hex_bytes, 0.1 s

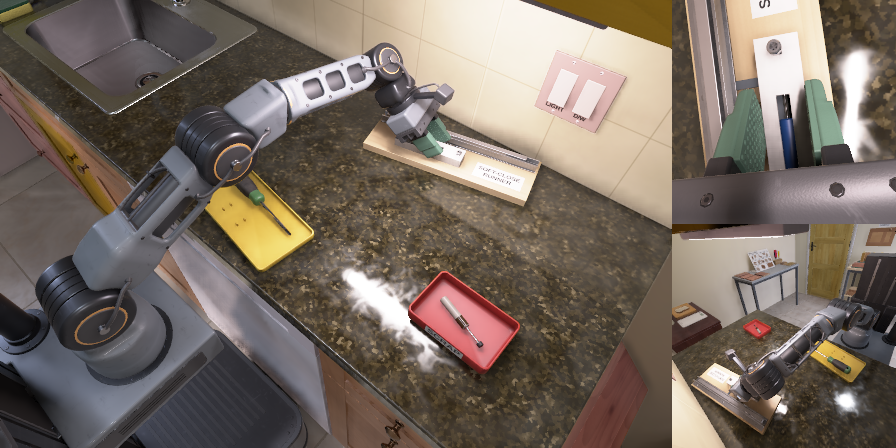R 179 639 665, 62 71 -33, -49 2 -87, 31. Base. Camera 686, -2 80 59, 100 3 0

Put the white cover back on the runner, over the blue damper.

8008008008008008008E1800800800
